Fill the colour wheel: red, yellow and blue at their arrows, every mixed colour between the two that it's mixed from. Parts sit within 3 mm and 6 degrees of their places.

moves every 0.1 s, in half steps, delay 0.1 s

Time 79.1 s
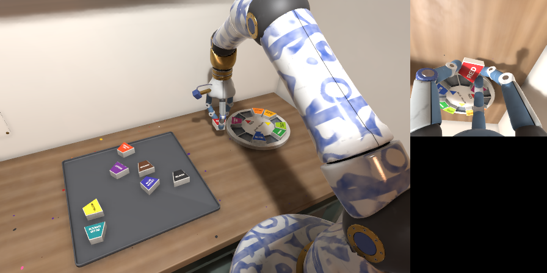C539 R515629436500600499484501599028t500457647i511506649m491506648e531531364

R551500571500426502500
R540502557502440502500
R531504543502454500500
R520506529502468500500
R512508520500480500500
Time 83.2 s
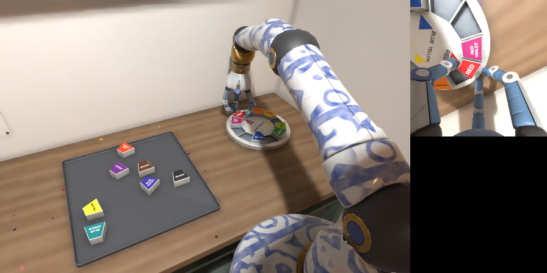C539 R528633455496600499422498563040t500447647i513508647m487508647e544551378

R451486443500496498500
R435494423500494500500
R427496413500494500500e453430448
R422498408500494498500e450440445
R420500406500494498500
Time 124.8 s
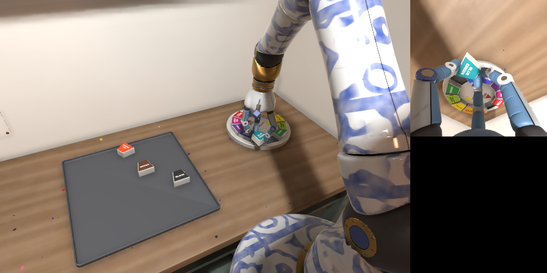C539 R543628418499600497435501576027t500455648i509504648m490504648e545514356

R547502539502536500500
R530504528502524500500
R518508517500514500500
R510508508502508498500
R505508503
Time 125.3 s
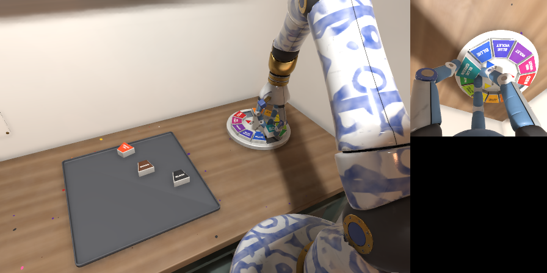C539 R554630428498600498461501592027t500455648i509504648m490504648e548520362

R500506502
R500504500500500500500
R500502500
hold
hold
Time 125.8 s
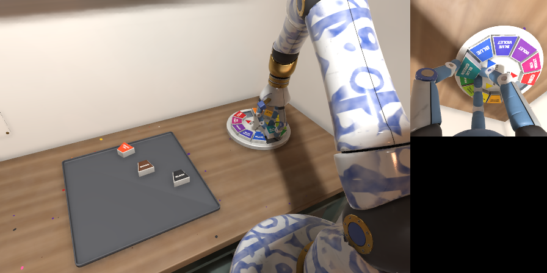C539 R554631429499600498462501593027t500455648i509504648m490504648e548521363

R500510498502498500500
R502518498504496497500
R500520500
R500516500
R500514500
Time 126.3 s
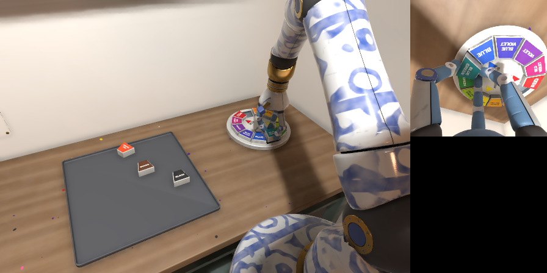C539 R554635428500600500461500592027t500455648i509504648m490504648e547522364

R500510500
R500510500
R500510500
R500506500
R500502500
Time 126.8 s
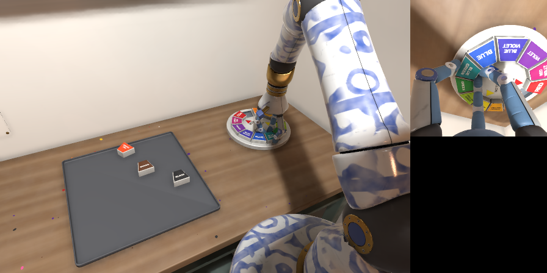C539 R554638428500600500461500592027t500455648i509504648m490504648e547524365

Ri499501498m503500498
Ri499502499
Rt500489500i503503500m498501500
Rt500486500i505501500m495499501
Rt500486500i507499501m493497501
Rt500492500i503499501m493497502
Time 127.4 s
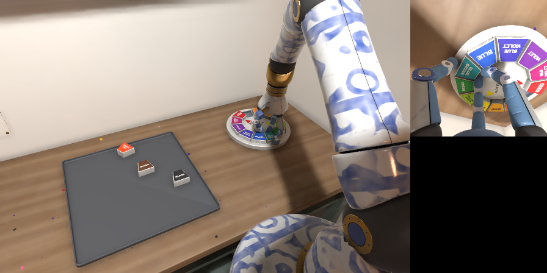C539 R554638428500600500461500592037t500445648i512507648m490505648e547524365

Rt500500499i500499501
Rt500503500i497499501m497498502
R502502500t500504500i497500500m499499501
Ri496500499m501501500
Ri498500499m502502500
Ri501500500m503503500
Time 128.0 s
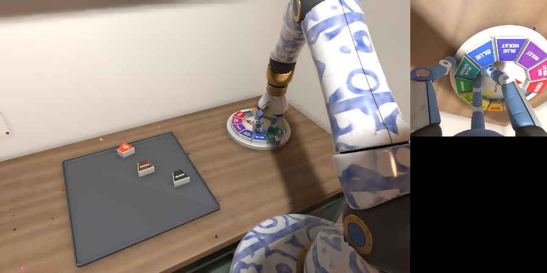C539 R554638429500600500461500592038t500445648i511506649m488503649e547524365

Rm503504499
Rm502504499
Rm500503499
R500498500i503501501m498499501
R500488500i504501501m498497501
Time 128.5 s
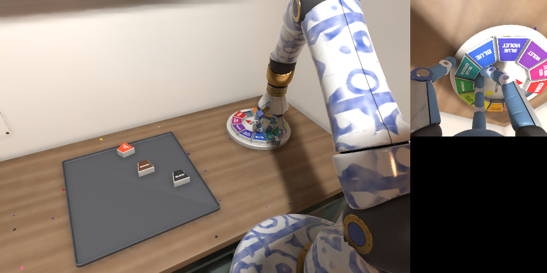C539 R554638428500600500461500592037t500445648i510506648m491508647e547524365

R498476502
R488468500500504500500t500501499i501501499m498500499
R475468497500506500500t500502499m497502500
R453476491500512500500i500501499
R430486488500518500500i500501499m498502499
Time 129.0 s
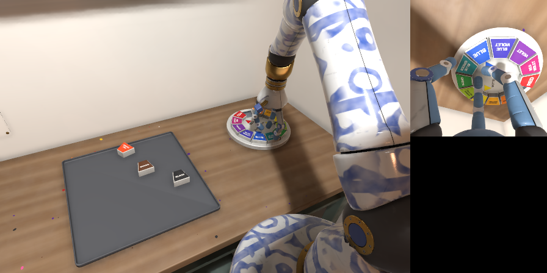C539 R551632428500600500464500593039t500447647i513507648m488507648e544520361

R409494484500524500500m499501499
R394498481500528500500e436504478
R388500480500530500500e432508477
R386500481500530500500
R386498483500530502500
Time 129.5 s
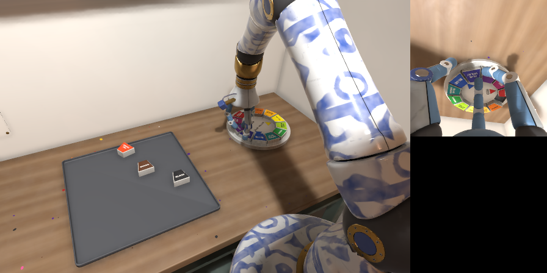C539 R527630424500600500485500599040t500447647i513508647m486508647e532521357

R386498481500528502500
R388500480500528500500
R388500480500530500500
R386500481500530502500
R386500483500530502500
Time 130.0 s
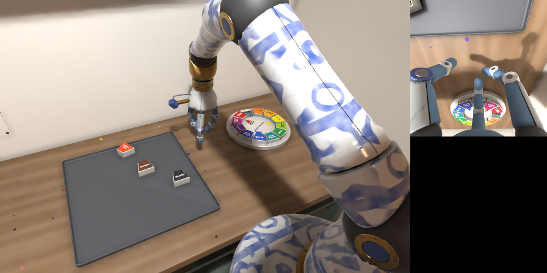C539 R496630418501600500512500599040t500447647i513508647m486508647e516526351

R388500482500530500500
R388500480500530500500
R385498479502528502500
R388498480502528502500
R399500484500526502500
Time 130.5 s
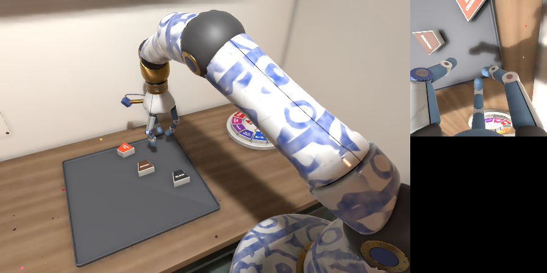C539 R466630413501600500539500592040t500447647i513508647m486508647e503537347

R414502487500524502500
R434504489500518502500
R451506492500512502500
R473508495500506502500
R487508498500504502500
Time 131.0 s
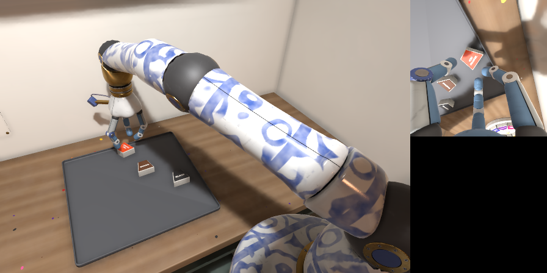C539 R444631409500600500557500582040t500447647i513508647m486508647e496554348

R494506499
R498506500500500500500
hold
hold
hold
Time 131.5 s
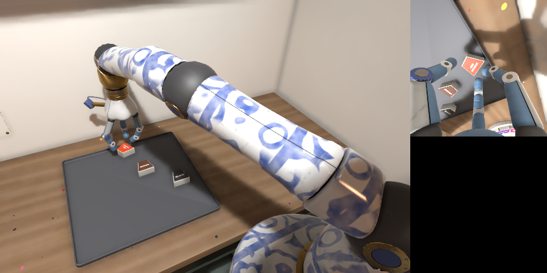C539 R443633409500600500558500582040t500447647i513508647m486508647e496556348

R503504504
R503508505
R503512504
R500514502
R500520500
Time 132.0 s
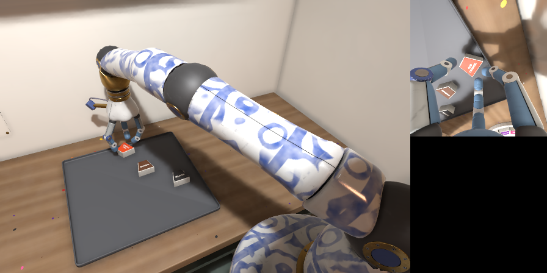C539 R443635409500600500558500582040t500447647i513508647m486508647e496557349

R500522500
R500520500
R500512500
R500506500
hold
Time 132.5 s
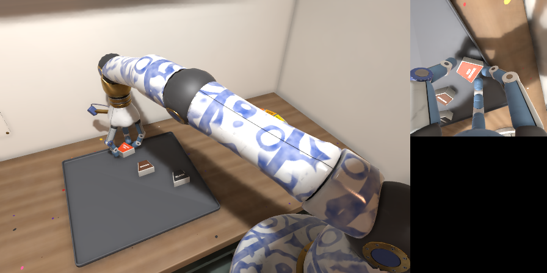C539 R443640409500600500558500582040t500447647i513508647m486508647e496559349

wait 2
Rt500511500i496498500m504498500
hold
Rt500511500
Rt500510500i496497500m504497500
Rt500511500
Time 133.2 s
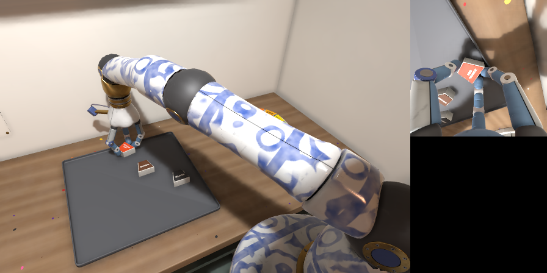C539 R443640409500600500558500582031t500456647i511507648m489507648e496559349

Ri497495500m504496499
Rt500509499i496493498m505494498
Ri495490496m506491496
Ri495489496m505490496
Rm505490496
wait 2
R500486500
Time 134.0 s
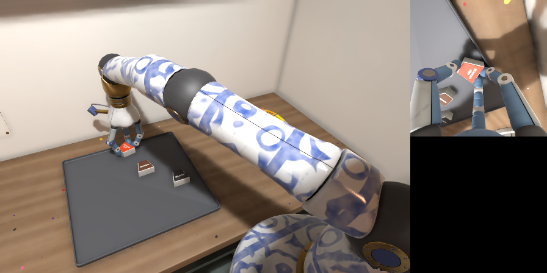C539 R443639409500600500558500582028t500456648i509505649m491505648e496559350

R500472500
R502460500
R506456501
R516466507500496500500
R530478516500490500500
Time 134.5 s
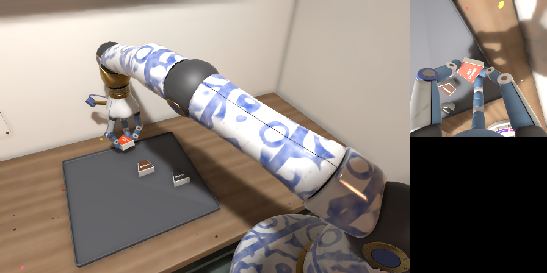C539 R444631410500600500557500582028t500456648i509505649m491505648e496555349

R548488527500482500500
R569494537500476498500e518470509
R590496549500470498500e528468517
R601498555500466500500e536468525
R608500558500464500500
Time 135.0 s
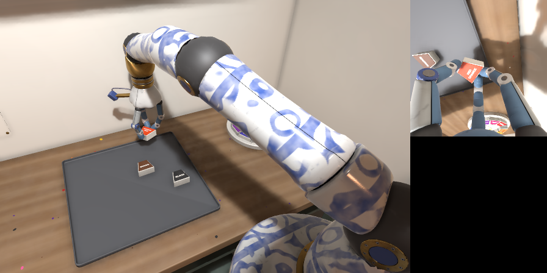C539 R461629420500600500538500592028t500456648i509505649m491505648e501546351

R605498556500464498500
R605498556500462498500
R608500558500462498500
R606500558500464500500
R606500558500464500500
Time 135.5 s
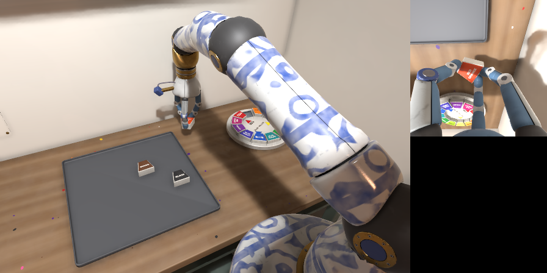C539 R490629435500600500505500600028t500456648i509505649m491505648e514541360

R606498558500462500500
R603498556500462498500
R594500550500468498500
R583502544500472500500
R562502532502478500500
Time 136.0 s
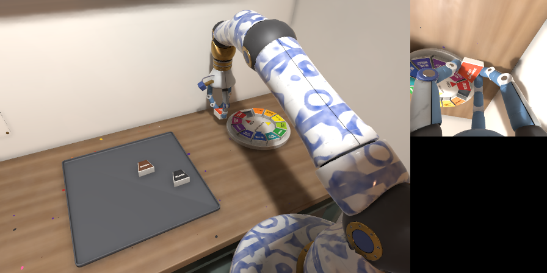C539 R517629450500600500472500596028t500456648i509505649m491505648e530545371

R544502524502484500500
R525504513500490500500
R512506508500496500500
R505504503
hold
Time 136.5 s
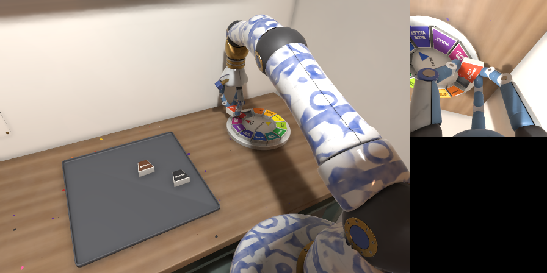C539 R525630455500600501462499593028t500456648i509505649m491505648e537549376

hold
hold
B500496500
R500500500 B501485501
B502472501
B503464501
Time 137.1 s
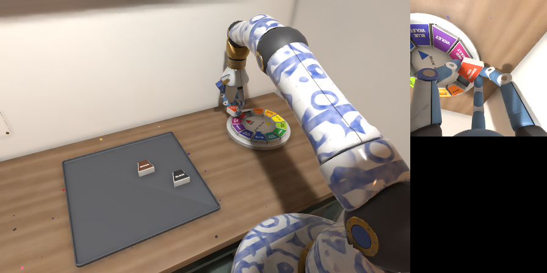C539 R527630456500600501462499593028t500456648i509505649m491505648e539549377

B503465501
B502474501
hold
hold
hold
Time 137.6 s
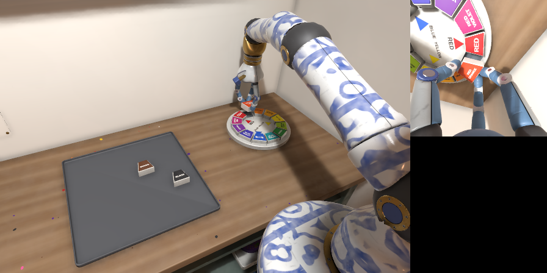C539 R540630464500600501462499592028t500456648i509505649m491505648e552549384

hold
hold
hold
R500502500
R502514500498500500500
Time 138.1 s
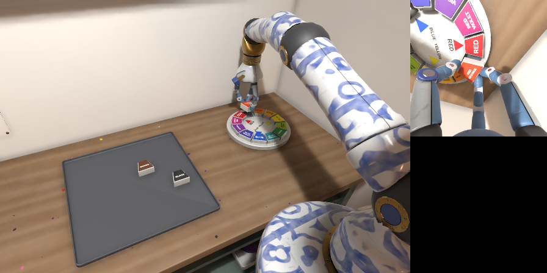C539 R539630464500600501462499592028t500456648i509505649m491505648e551549384

R502526500496500501500
R500526500
R500518500
R500512498
R500510500
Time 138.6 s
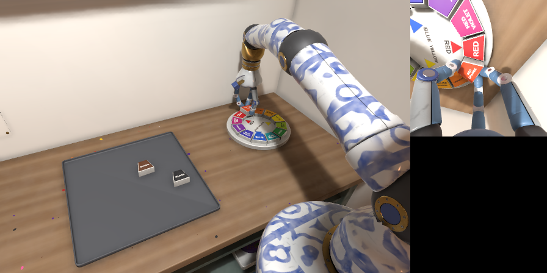C539 R540636463499600499462501592028t500456648i509505649m491505648e552553386

R500512500
R500512500
R500506500
hold
Ri496493496m502500498
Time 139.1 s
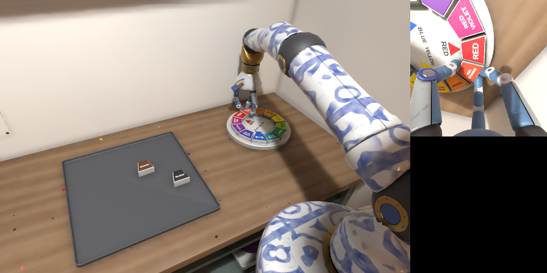C539 R539638463499600499462500592027t500455648i509505649m491505648e552555386

Ri496494497
Rt500488499i502501500m499502499
Rt500486500i504501501m497501500
Rt500486500i506502501m495500502
Rt500491499i506502501m498499501
Rt500499500
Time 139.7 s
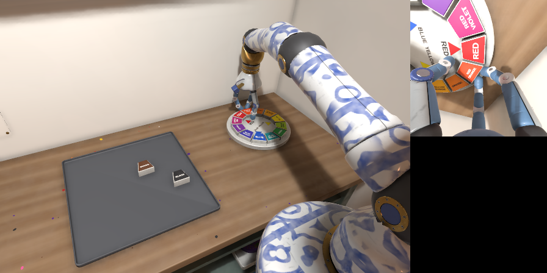C539 R540638463499600499462501592041t500442648i512506649m488506648e552554386

Rt500503500i503500502
Ri498499500m501500500
Ri496498500
Rt500501500i496499500m501500500
Ri495499500
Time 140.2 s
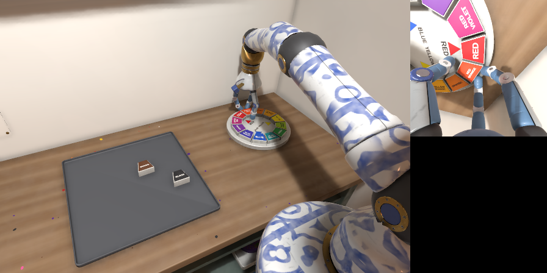C539 R539638463499600499462500592039t500443648i512505649m489506648e552554386

hold
Ri497500499
Ri500501499
Ri504502500
Ri504501500
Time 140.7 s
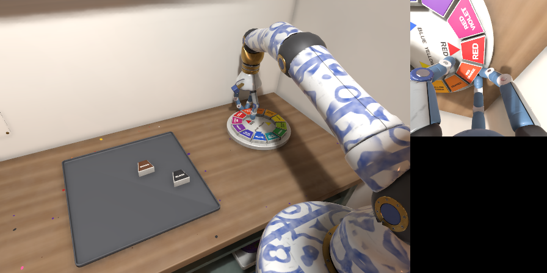C539 R539638463499600499462501592036t500444648i508505648m489506648e552554386

Rt500510500i509504500m495503500
R500490500t500518498i524514497m477514498
R500474502t500510499i527516498m476514499
R499452496t500497499i526515499m473516499
R500436488t500486499i521512499m478513499
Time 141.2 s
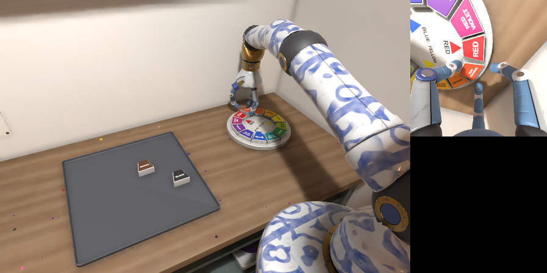C539 R540634464499600499462500592060t500457647i532518647m470517647e552553386

R499428467t500483500i518510500m480511499
R499426447t500483500i517510500m482510499
R501430424t500485500i516510500m483510500
R501438408t500483500i516509500m484510500
R501448396t500484500i514508500m486508500
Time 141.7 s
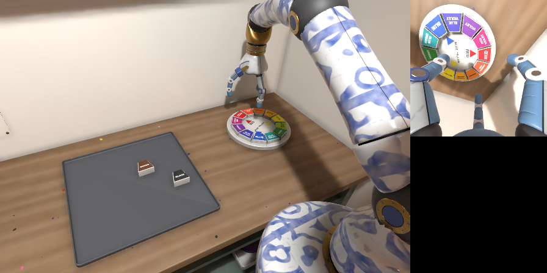C539 R539616450499600500462500592121t500432647i559534647m441534647e550531375

R500458390t500490500
R499468388t500495500
R499474388498502500500m499501500
R498482392
R500488400
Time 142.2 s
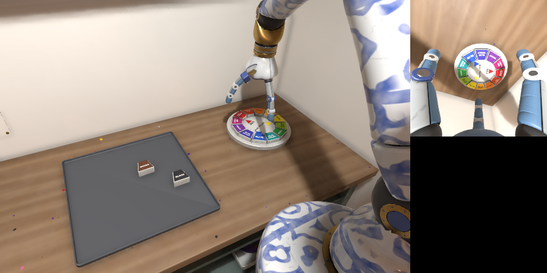C539 R539606421499600501462499593142t500418647i571541647m429541647e552507352

R499494414498500498500
R500498433
R500500459
R501500484
hold
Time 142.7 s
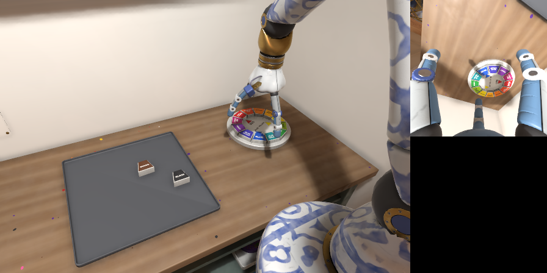C539 R539605403500600501462499593142t500418647i571541647m429541647e557498337

hold
hold
hold
hold
hold
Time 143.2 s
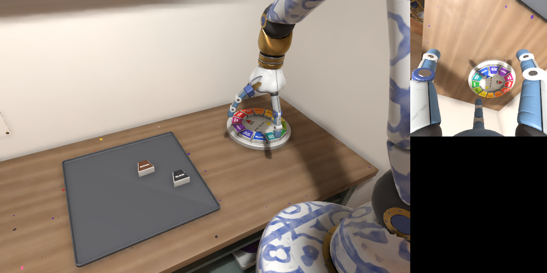C539 R539605403500600500462500593142t500418647i571541647m429541647e557498337

hold
hold
hold
hold
hold
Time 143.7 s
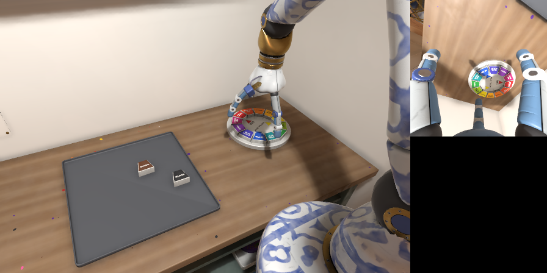C539 R539605403500600500462500593142t500418647i571541647m429541647e556498337

done
